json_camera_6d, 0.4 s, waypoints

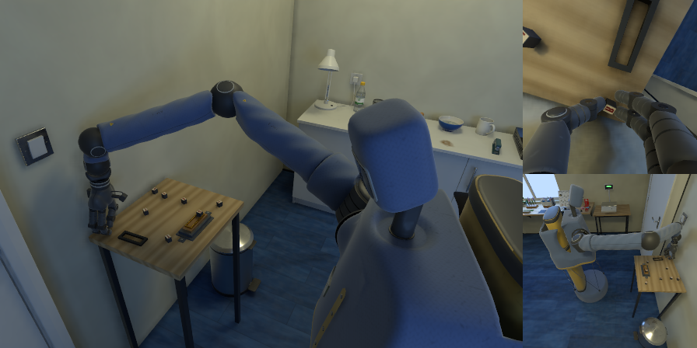R -558 189 1227, -12 84 52, -13 51 -85, 14, tips 0 -19 176, 15 17 178, -15 19 178. Base. Camera 1658, 2 -84 -54
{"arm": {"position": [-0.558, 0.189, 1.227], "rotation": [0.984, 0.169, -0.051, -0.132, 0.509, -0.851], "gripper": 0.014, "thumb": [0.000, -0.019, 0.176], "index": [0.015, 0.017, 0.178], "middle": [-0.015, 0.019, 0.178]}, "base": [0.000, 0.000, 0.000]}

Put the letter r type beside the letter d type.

{"arm": {"position": [-0.558, 0.188, 1.227], "rotation": [0.984, 0.169, -0.051, -0.132, 0.509, -0.851], "gripper": 0.000, "thumb": [0.000, -0.010, 0.173], "index": [0.015, 0.011, 0.175], "middle": [-0.015, 0.010, 0.175]}, "base": [0.000, 0.000, 0.000]}
